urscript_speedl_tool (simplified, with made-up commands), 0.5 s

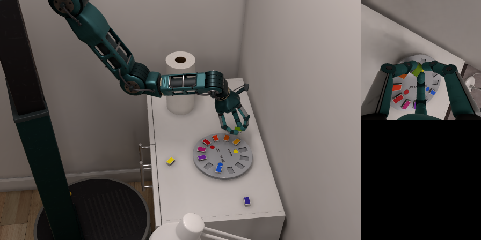R 216 1167 1188, 45 86 -25, -5 -26 -96, 16, tips 0 -18 151, 10 6 149, -16 10 152. Base. Camera 1255, 0 69 73, 100 0 0

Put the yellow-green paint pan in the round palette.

speedl(in_tool([-0.009, 0.125, 0.104, 0.05, 0.18, -0.18]), a=5)
rq_move(253)
set_thumb([0.000, 0.000, 0.000])
set_index([0.000, 0.000, 0.000])
set_middle([0.000, 0.000, 0.000])
set_base([0.000, 0.000, 0.000])
